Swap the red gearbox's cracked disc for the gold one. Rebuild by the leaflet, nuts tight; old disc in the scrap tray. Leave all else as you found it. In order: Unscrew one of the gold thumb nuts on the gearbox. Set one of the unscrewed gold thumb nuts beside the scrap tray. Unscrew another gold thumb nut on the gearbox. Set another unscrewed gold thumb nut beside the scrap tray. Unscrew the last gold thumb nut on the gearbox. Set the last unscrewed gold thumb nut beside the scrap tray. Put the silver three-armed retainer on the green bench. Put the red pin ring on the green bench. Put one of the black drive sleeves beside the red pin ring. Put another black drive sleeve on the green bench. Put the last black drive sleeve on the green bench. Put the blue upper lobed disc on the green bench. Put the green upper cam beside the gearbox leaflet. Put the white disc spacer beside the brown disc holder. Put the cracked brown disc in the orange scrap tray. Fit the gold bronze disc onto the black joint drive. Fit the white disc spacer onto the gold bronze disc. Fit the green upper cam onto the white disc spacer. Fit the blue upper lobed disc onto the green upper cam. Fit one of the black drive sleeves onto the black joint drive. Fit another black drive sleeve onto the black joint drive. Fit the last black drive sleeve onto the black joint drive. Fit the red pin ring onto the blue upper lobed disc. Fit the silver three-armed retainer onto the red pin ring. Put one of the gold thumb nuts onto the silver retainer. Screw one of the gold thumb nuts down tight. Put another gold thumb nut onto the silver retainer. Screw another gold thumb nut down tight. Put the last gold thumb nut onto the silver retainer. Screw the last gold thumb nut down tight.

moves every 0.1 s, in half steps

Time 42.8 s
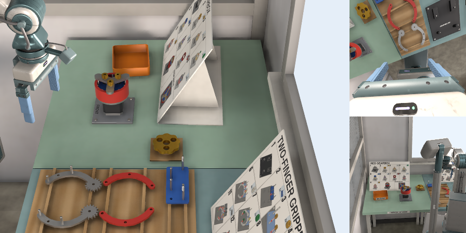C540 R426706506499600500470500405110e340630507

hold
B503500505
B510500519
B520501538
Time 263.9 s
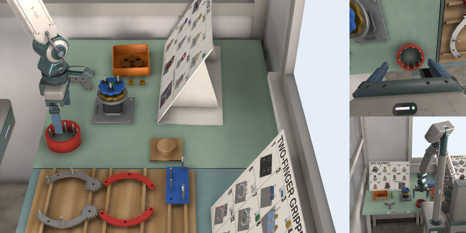C540 R423760556500600500499500400110e398619534

R492532490500498500500
hold
hold
R500500500
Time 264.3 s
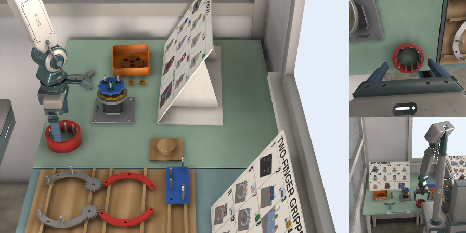C540 R422764555500600500500500400110e401621536

hold
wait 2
R499508498
R499520498
R500526500
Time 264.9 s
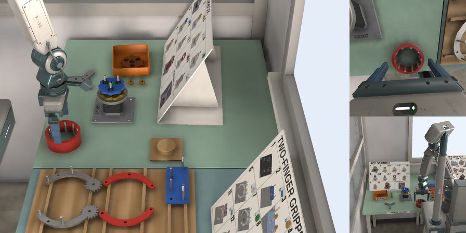C540 R422766555500600500500500400110e402623538

R502526499
R502524499
R499524498
R500522500
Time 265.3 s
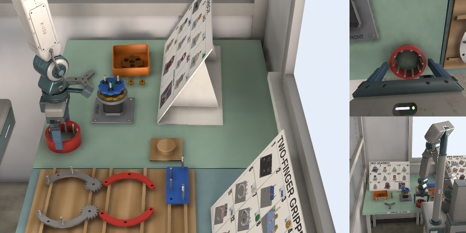C540 R422771554500600500500500400110e407627541

R500518500
R500510500
R500504500
hold
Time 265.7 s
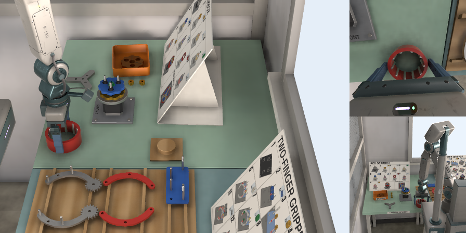C540 R422774554500600500500500400110e409629543

R500500500500500500481
hold
hold
hold
hold
R500498500500500500492
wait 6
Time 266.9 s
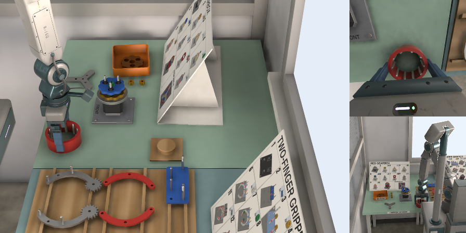C540 R422774555500600500500500400098e409629543

R500484500
R500466500
R502440504
R507418508
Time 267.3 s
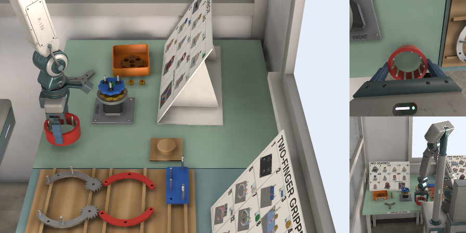C540 R423765555500600500500500400098e404624539

R515406515
R525404525
R539412538
R549422548
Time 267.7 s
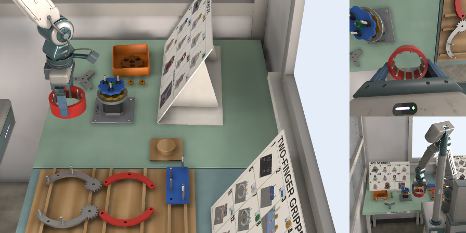C540 R429746561500600500500500400098e391615529

R558440560
R564454567
R571472571
R572486570
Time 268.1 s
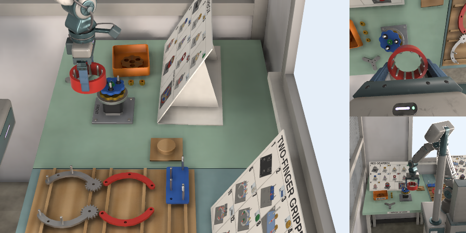C540 R443737576499600500500500400098e394617532

R569502567
R561512562
R542516543
R524516523
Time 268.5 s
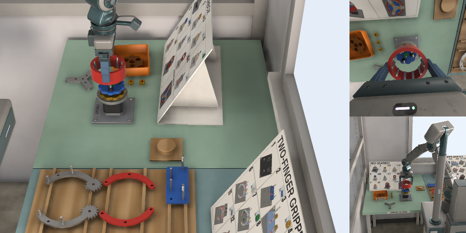C540 R454740587499600500500500400098e404624541

R509510509
hold
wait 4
R499498498
hold
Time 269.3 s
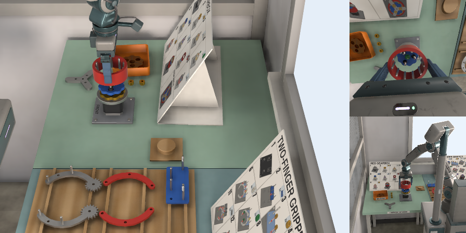C540 R455741588500600500500500400098e405626542

hold
hold
R500502500
R501506497
R501508497
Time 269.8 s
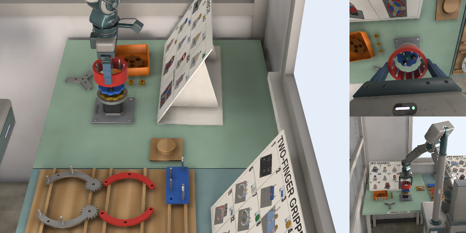C540 R455743588500600500500500400098e405626542

R499508498
R500508500
R500508500
R500508500
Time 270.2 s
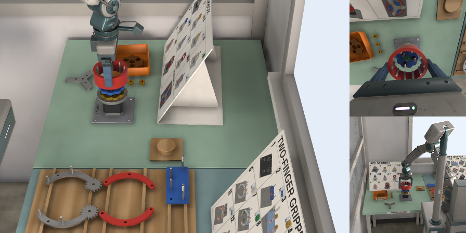C540 R455745588500600500500500400098e406627543

R499508498
R500508500
R500510500
R500510500
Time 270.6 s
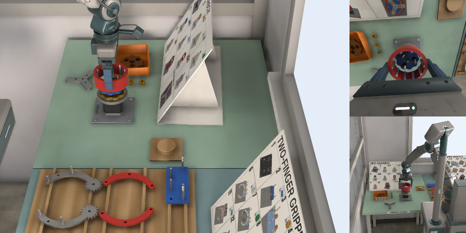C540 R455747588500600500500500400098e407628544

R499508498
R499506498
R500508500
R500508500
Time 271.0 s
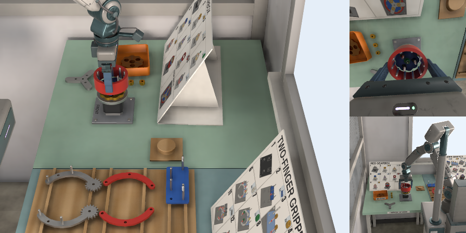C540 R455750588500600500500500400098e408629544

R500508500
R499508498
R500510500
R500510500
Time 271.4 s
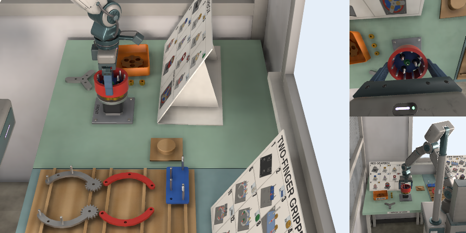C540 R455752588500600500500500400098e409630545

R500508500
R500508500
R500508500
R500508500
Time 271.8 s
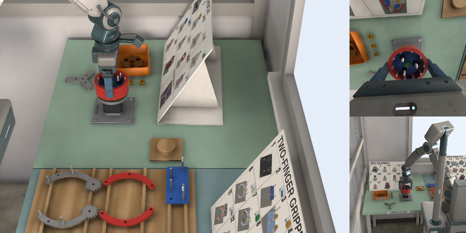C540 R455754588500600500500500400098e410631546

R499508498
R499508498
R500508500
R500506500
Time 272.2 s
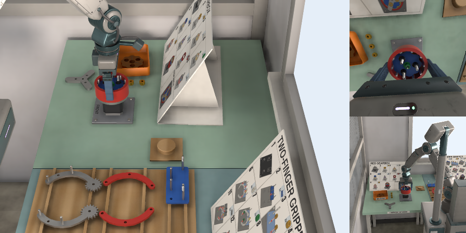C540 R455756588500600500500500400098e411632547

hold
hold
hold
R500500500499500498512
hold
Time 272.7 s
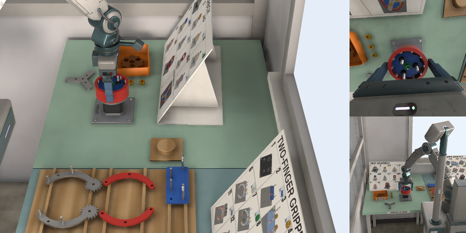C540 R455757588501600500500500400110e411632547

hold
hold
R499494498
R499480498
R500466500
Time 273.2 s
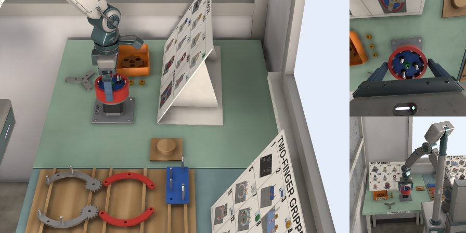C540 R455755588501600500500500400110e410631547

R500454500
R494446506
R486440517
R471450534501500502460
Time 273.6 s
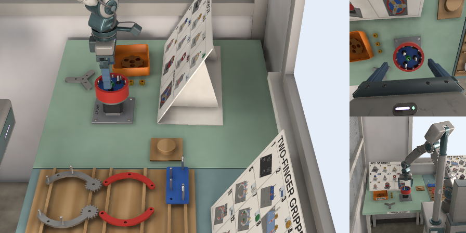C540 R454744589501600500500500400110e405627544

R455472555499500503460
R443498567498500501460
R438520575500500500467
R438536575
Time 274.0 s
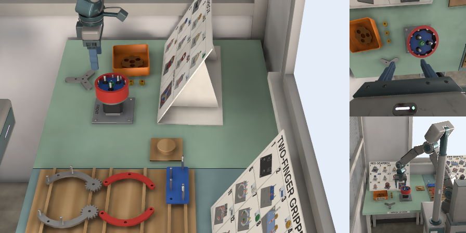C540 R442742602500600499500499400070e400627549

R441546571
R443552570
R445556567
R450562559
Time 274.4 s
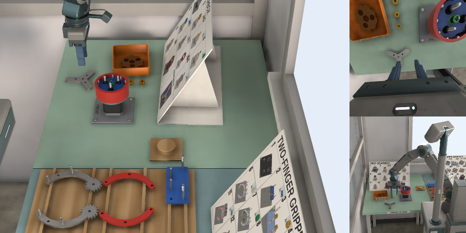C540 R430753617500600499499499400036e398634561

R457564551
R468558538
R482542521
R493524508
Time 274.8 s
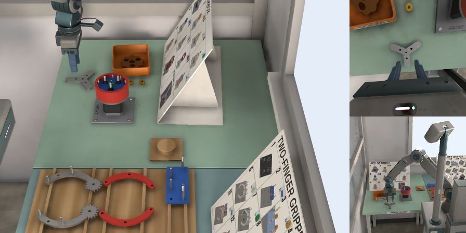C540 R423765626500600499499499400036e397642571

hold
R500502500
hold
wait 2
R500510500
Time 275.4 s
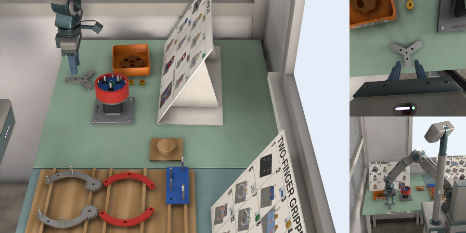C540 R423766626500600500499500400036e398643572

R500522500
R500528500
R500528500
R500528500
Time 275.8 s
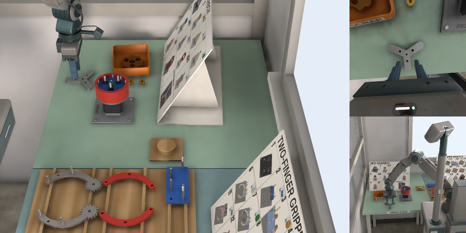C540 R423772626500600500500500400036e399646574

R500526500
R500526500
R500522500
R500512500
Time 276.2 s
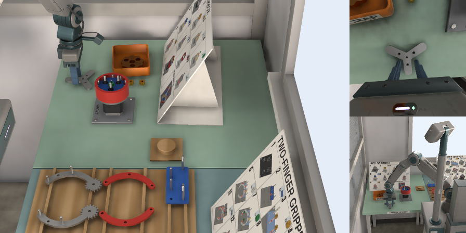C540 R423777626500600500500500400036e400649576

hold
hold
R499500498500500500478
hold
